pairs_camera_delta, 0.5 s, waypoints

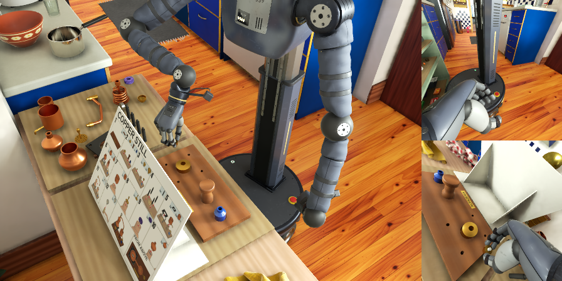R -125 3 1244, 0 71 70, -53 60 -61, 14, tips 15 27 124, 24 56 126, 6 55 125, -11 43 56, -22 42 51. L 406 247 1429, 55 36 75, 48 60 -64, 37, tips 15 -21 124, 21 -72 126, 4 -73 125, -13 -73 121, -28 -75 109. Base. Camera 1758, 0 -72 -70

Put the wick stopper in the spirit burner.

R: position x=+29 y=+47 z=-44 rotation rx=-0.6 ry=-2.6 rz=-2.3 grip=-14 thumb thumb_x=+1 thumb_y=+9 thumb_z=-2 index index_x=-1 index_y=-7 index_z=-3 middle middle_x=+0 middle_y=-5 middle_z=-2 ring ring_x=+0 ring_y=+0 ring_z=+0 little little_x=+0 little_y=+0 little_z=+0 | L: position x=+0 y=+0 z=+0 grip=+1 thumb thumb_x=+0 thumb_y=+0 thumb_z=+0 index index_x=+0 index_y=+0 index_z=+0 middle middle_x=+0 middle_y=+0 middle_z=+0 ring ring_x=+0 ring_y=+0 ring_z=+0 little little_x=+0 little_y=+0 little_z=+0 | base forward=+0 left=+0 turn_left=+0.0
